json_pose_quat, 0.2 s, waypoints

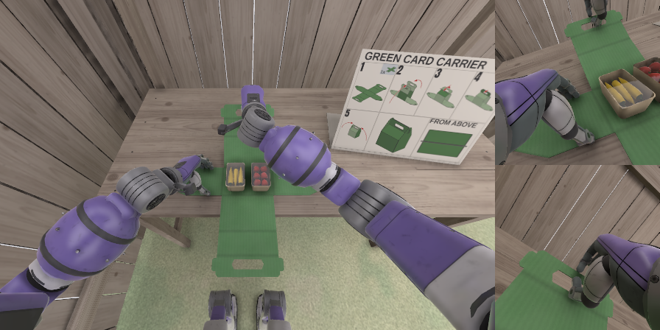R 644 -3 912, 57 0 -82, 82 1 57, 4, tips 18 32 107, 18 59 108, 6 45 63, -10 43 55. L 420 124 817, 6 -34 -94, -100 -2 -6, 76, tips 17 -3 125, 21 -90 126, 4 -98 125, -12 -97 121. Base. Head 0 57. Camera 154 0 1308, 55 0 -84, 0 -100 0
{"right": {"position": [0.644, -0.003, 0.912], "rotation": [0.213, 0.673, 0.677, 0.211], "gripper": 0.004, "thumb": [0.018, 0.032, 0.107], "index": [0.018, 0.059, 0.108], "middle": [0.006, 0.045, 0.063], "ring": [-0.010, 0.043, 0.055]}, "left": {"position": [0.420, 0.124, 0.817], "rotation": [0.100, 0.698, -0.694, 0.144], "gripper": 0.076, "thumb": [0.017, -0.003, 0.125], "index": [0.021, -0.090, 0.126], "middle": [0.004, -0.098, 0.125], "ring": [-0.012, -0.097, 0.121]}, "base": [0.000, 0.000, 0.000], "head": [0.000, 0.994]}

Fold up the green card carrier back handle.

{"right": {"position": [0.624, -0.002, 0.937], "rotation": [0.266, 0.654, 0.658, 0.264], "gripper": 0.000, "thumb": [0.018, 0.038, 0.103], "index": [0.019, 0.053, 0.104], "middle": [0.006, 0.044, 0.063]}, "left": {"position": [0.420, 0.124, 0.815], "rotation": [0.099, 0.698, -0.694, 0.144], "gripper": 0.061, "thumb": [0.016, -0.008, 0.125], "middle": [0.004, -0.093, 0.125], "ring": [-0.012, -0.095, 0.121]}}
